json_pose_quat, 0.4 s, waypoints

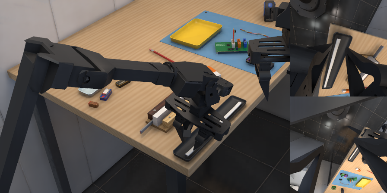R 279 -55 243, -2 2 -100, 0 100 2, 66. L 360 119 46, 12 13 -98, 60 78 18, 29. Camera -329 148 711, 79 8 -60, 4 -100 -8
{"right": {"position": [0.279, -0.055, 0.243], "rotation": [0.010, 0.001, -1.000, -0.010], "gripper": 0.066}, "left": {"position": [0.360, 0.119, 0.046], "rotation": [0.038, 0.323, 0.942, 0.083], "gripper": 0.029}}

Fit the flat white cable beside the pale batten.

{"right": {"position": [0.280, -0.055, 0.243], "rotation": [0.011, 0.001, -1.000, -0.010]}, "left": {"position": [0.358, 0.116, 0.040]}}
